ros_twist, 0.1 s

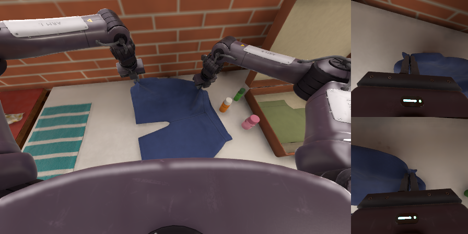R 613 -165 86, 31 8 -95, 24 -97 0, 4. L 606 184 165, 31 8 -95, 24 -97 0, 3. Base. Camera 123 -3 611, 48 -2 -88, -4 -100 0

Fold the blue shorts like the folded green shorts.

right_twist: {linear: {x: -0.025, y: -0.009, z: 0.032}, angular: {x: 0.03, y: -0.15, z: 0.00}}
right_gripper: {position: 0.000}
left_twist: {linear: {x: -0.079, y: -0.014, z: 0.080}, angular: {x: 0.03, y: -0.12, z: -0.01}}
left_gripper: {position: 0.000}
cmd_vel: {linear: {x: 0.000, y: 0.000}, angular: {z: 0.00}}
